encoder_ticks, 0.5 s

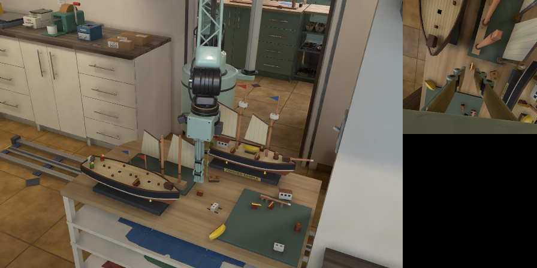R joints -7 44 105 -1 30 105, 791 85 902, 1 -1 -100, -99 13 -1, 30. Torso joints 157. Base. Camera 1814 217 1635, -87 -12 -49, -16 99 4
1973,2548,3247,2036,2390,3242,30,157,0,0,2048

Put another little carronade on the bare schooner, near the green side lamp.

1972,2573,3255,2049,2361,3271,30,157,0,0,2048
